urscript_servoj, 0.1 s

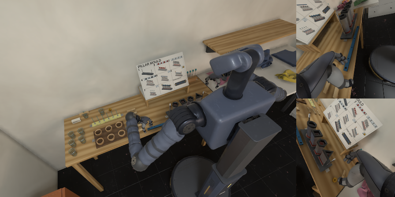R joints 4 56 -4 130 57 -74 7, 430 -269 215, 0 0 -100, 87 50 0, 57, tips 15 11 124, 24 83 125, 6 83 125, -10 40 66, -21 39 60. L joints -5 46 -3 102 76 -78 -42, 375 314 55, -26 -5 -96, -57 81 11, 58, tips 15 -10 124, 23 -83 125, 6 -84 125, -10 -40 66, -21 -39 60. Torso joints 792. Base. Camera -286 486 1097, 66 -20 -72, -37 -93 -8
servoj([0.0632, 0.9712, -0.0776, 2.2694, 1.0028, -1.2987, 0.1254]) # right
rq_move(104) # right
set_thumb([0.015, 0.011, 0.124]) # right
set_index([0.024, 0.083, 0.125]) # right
set_middle([0.006, 0.083, 0.125]) # right
set_ring([-0.010, 0.040, 0.066]) # right
set_little([-0.021, 0.039, 0.060]) # right
servoj([-0.0878, 0.7964, -0.0535, 1.7770, 1.3183, -1.3560, -0.7311]) # left
rq_move(100) # left
set_thumb([0.015, -0.010, 0.124]) # left
set_index([0.023, -0.083, 0.125]) # left
set_middle([0.006, -0.084, 0.125]) # left
set_ring([-0.010, -0.040, 0.066]) # left
set_little([-0.021, -0.039, 0.060]) # left
set_torso([0.792])
set_base([0.000, 0.000, 0.0000])

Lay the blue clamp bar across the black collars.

servoj([0.0642, 0.9706, -0.0786, 2.2679, 1.0026, -1.2984, 0.1246]) # right
set_thumb([0.015, 0.012, 0.124]) # right
servoj([-0.1687, 0.7326, -0.0368, 1.9498, 1.1242, -1.2498, -0.4563]) # left
rq_move(158) # left
set_thumb([0.015, -0.022, 0.124]) # left
set_index([0.023, -0.071, 0.125]) # left
set_middle([0.006, -0.072, 0.125]) # left
set_base([0.000, 0.000, -0.0002])
